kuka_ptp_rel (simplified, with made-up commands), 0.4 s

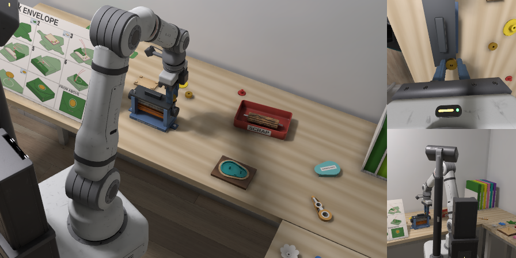R joints -23 16 114 1 50 89, 478 180 113, 0 1 -100, 92 40 0, 26. Torso joints 401. Base. Camera -347 -748 1205, 50 50 -70, 74 -67 6

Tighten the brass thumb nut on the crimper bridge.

PTP_REL {A1 -0.08, A2 -0.01, A3 -0.05, A4 -0.29, A5 0.06, A6 15.38}
GRIP(13.1)
